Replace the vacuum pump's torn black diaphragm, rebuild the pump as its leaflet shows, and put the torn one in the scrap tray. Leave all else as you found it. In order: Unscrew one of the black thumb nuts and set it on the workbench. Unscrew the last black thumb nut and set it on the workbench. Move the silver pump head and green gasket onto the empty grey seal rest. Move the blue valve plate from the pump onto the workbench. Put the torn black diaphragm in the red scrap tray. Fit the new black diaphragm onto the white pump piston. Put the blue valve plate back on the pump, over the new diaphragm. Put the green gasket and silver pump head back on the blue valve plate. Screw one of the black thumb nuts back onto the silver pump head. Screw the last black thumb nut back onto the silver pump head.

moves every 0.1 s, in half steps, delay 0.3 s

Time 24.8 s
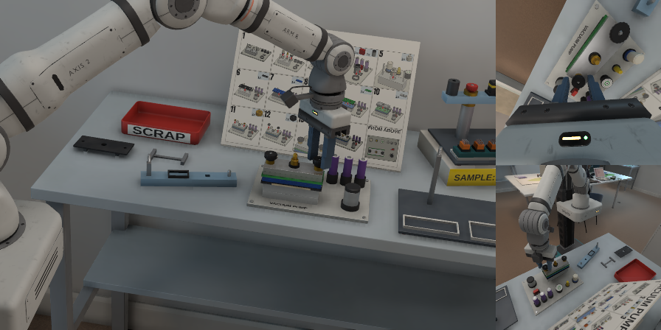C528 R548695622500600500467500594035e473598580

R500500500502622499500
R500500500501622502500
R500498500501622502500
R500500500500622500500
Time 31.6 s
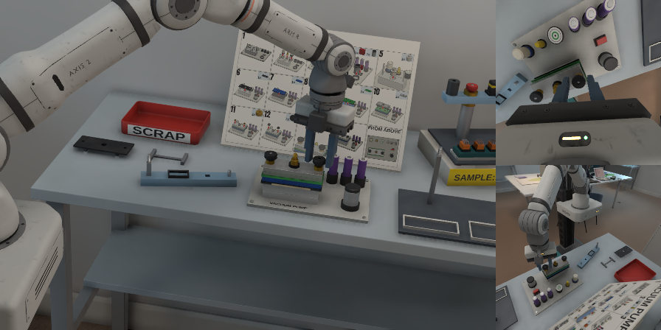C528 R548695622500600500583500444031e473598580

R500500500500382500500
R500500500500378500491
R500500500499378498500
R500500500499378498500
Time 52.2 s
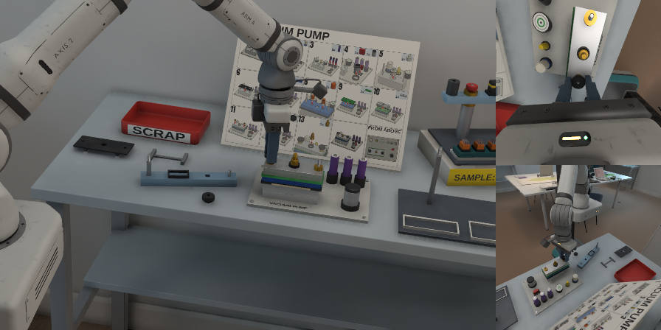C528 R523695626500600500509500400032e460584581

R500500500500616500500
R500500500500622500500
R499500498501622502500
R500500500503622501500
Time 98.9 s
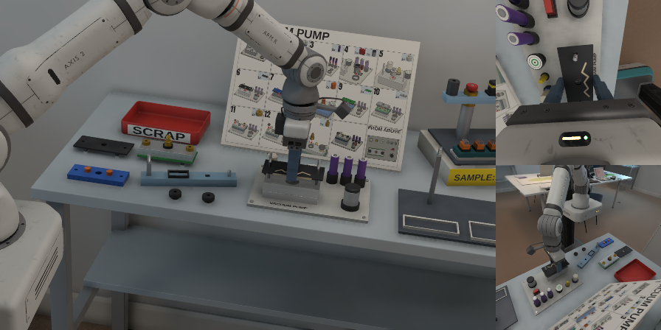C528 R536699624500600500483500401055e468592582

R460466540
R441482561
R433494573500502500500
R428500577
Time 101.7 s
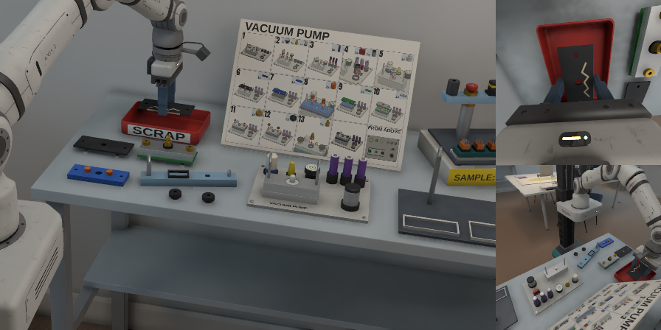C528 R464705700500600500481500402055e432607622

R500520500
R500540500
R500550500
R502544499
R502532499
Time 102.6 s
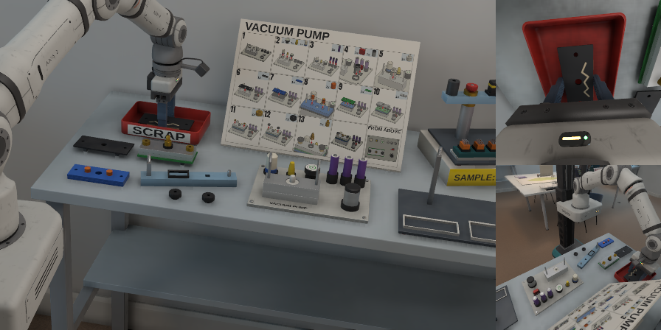C528 R465716700500600500481500402055e433613624

hold
R500500500500500500515
hold
hold
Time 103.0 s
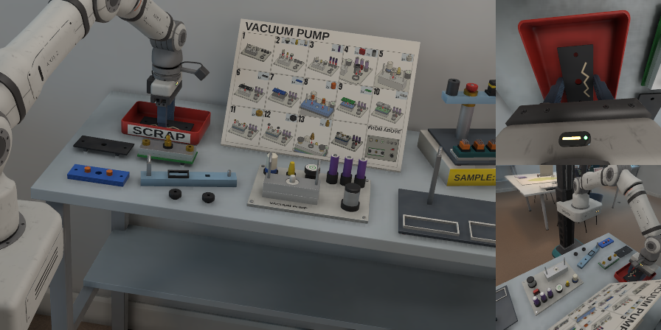C528 R464717700500600500481500402055e433613624

hold
hold
hold
hold
hold
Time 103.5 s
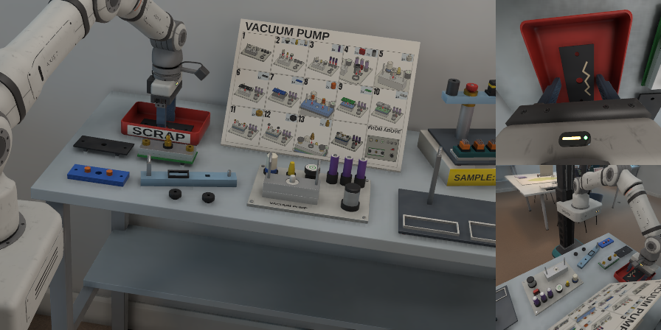C528 R464717700500600500481500402070e433613624

R499478498
R499454498
R500424500
R499410498
R493404494
R482408484498500501505
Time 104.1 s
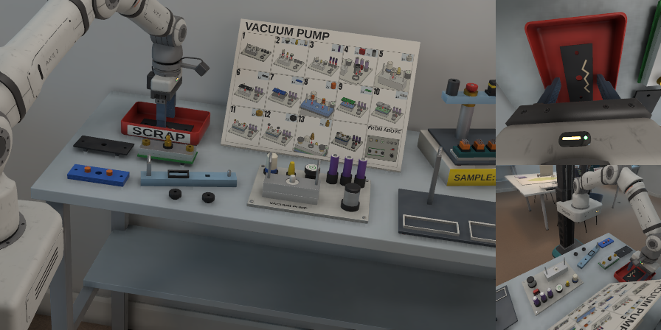C528 R464711700500600500481500402070e432608623

R462432462
R442458444500502500500
R430480430500502500497
R426492427
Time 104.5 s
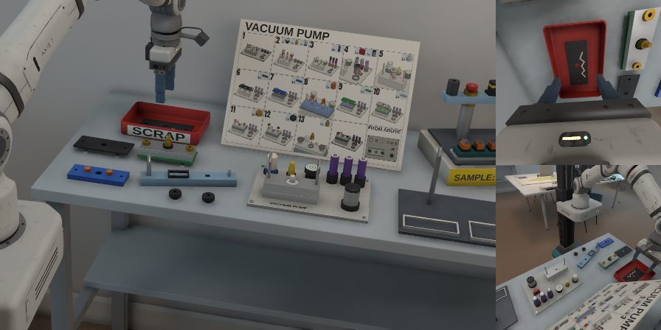C528 R462692698500600500481500402074e429595616

R426500427
R428502430
R434506436
R445514447
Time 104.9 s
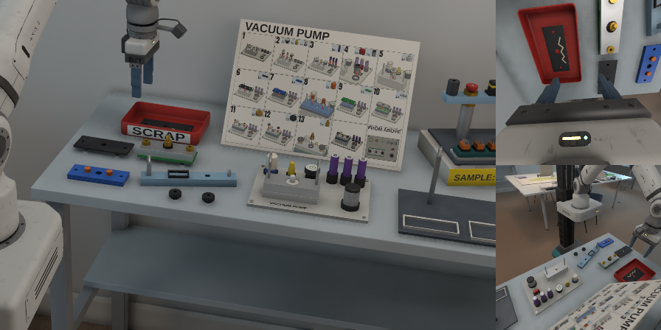C528 R447688684500600500480500402072e420579606

R460526460
R472536475
R485546485
R492548492
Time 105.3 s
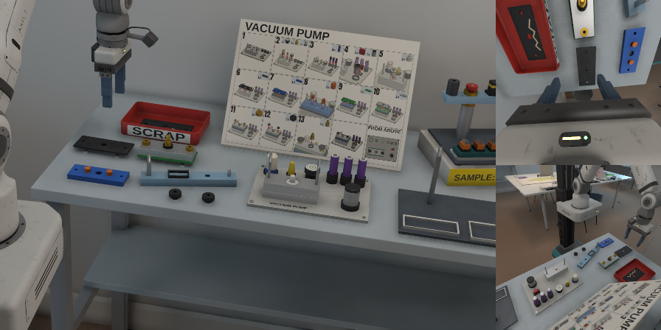C528 R435690671501600500480500402072e415573600

R497546497
R499538498
R500524500
R500508500
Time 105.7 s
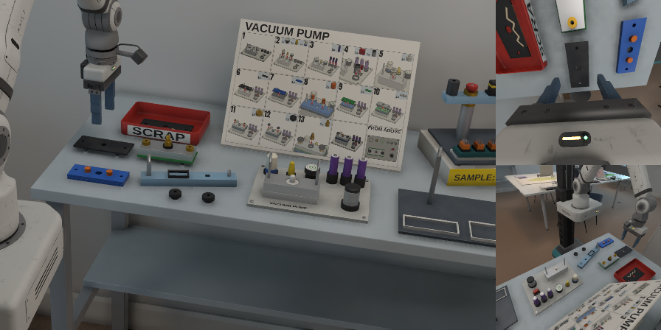C528 R432699668500600500480500402072e415576604

hold
hold
hold
hold
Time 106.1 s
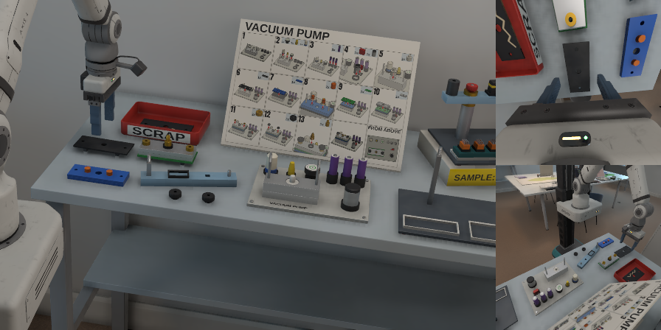C528 R431704668500600500480500402072e415577605

hold
R500516500
R502534499
R502546499
R503548501
R500544500
R500536500501502502500
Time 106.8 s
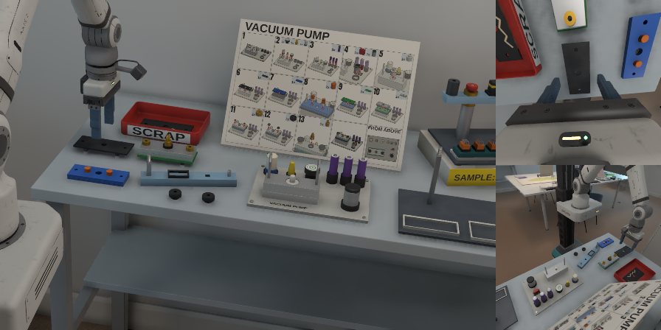C528 R432708668500600499480500402072e416580608

R500520500
hold
hold
R500498500502500499477
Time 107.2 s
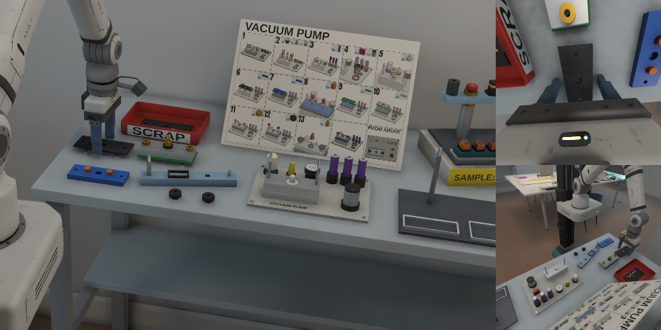C528 R432717668499600500479499402072e417585612

hold
hold
hold
hold
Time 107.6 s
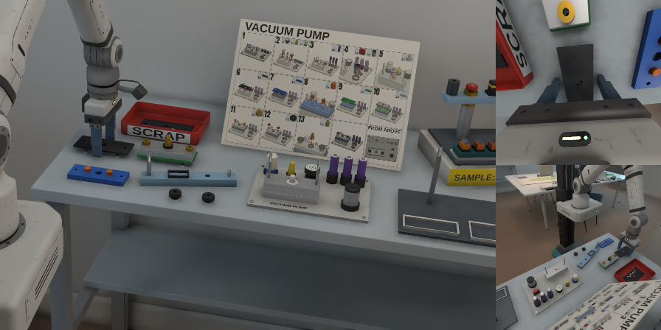C528 R432717668500600500479500402072e417585612

hold
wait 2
R502480499500500500490
R502454499
R499426498
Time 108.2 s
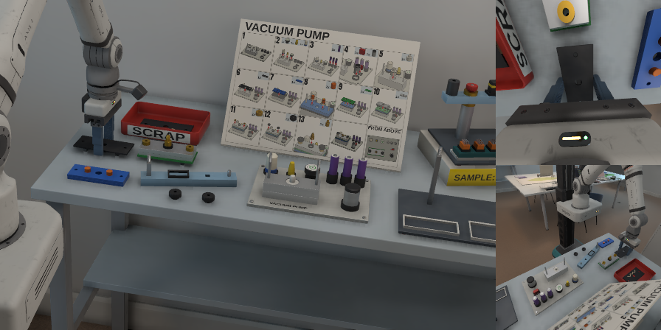C528 R432717668500600500479500402055e417585612

R501408497
R511398495
R528402488
R556430474
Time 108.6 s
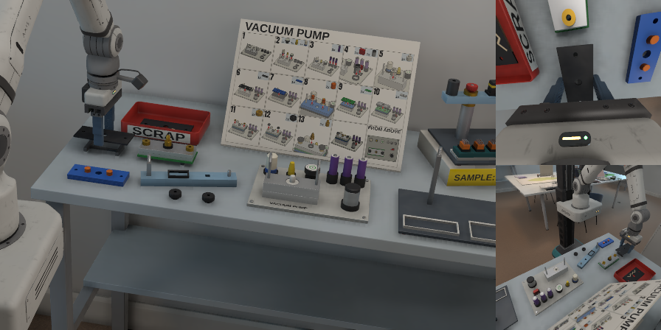C528 R432706668500600501479501402055e416577605

R584462463497498499500
R602486458
R605496456
R604500454
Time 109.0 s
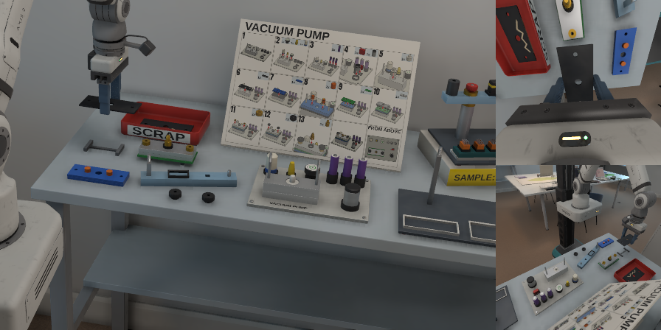C528 R440689664500600501479500402055e419570595

R604500454500498500500
R605500456
R605500456
R605500456
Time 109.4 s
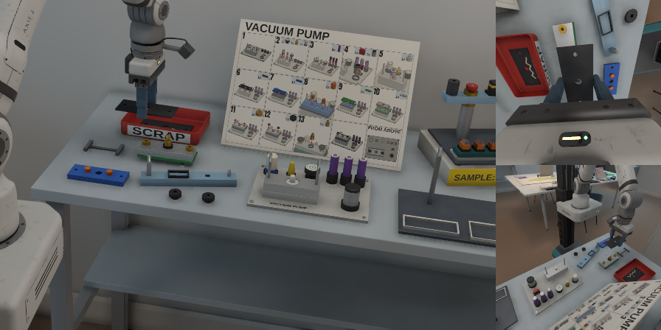C528 R462688655499600500480500402055e429570591

R604500454499498498500
R604500454
R605498456
R605498456
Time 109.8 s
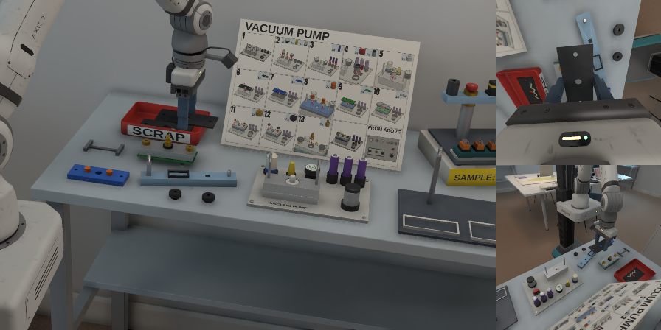C528 R484688646499600500481500402055e440573587

R604500454499498498500
R604500454
R603500457
R596498460
